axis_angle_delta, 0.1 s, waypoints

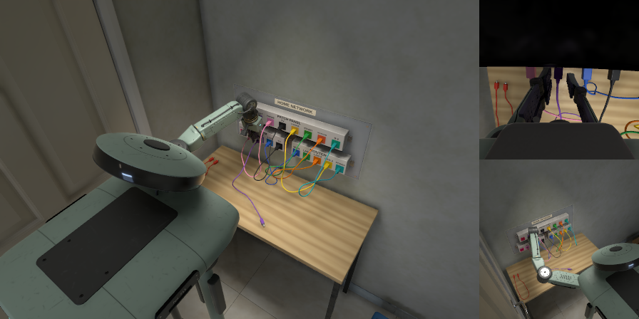R 838 197 208, 29 0 -96, 2 -100 0, 27. Base. Camera -167 -499 1123, 59 48 -65, 59 -81 -6

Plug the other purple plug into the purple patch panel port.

position: -1.6 0.0 2.3; rotation: -0.04 -1.00 -0.07 0.8
base: 0.0 0.0 0.0
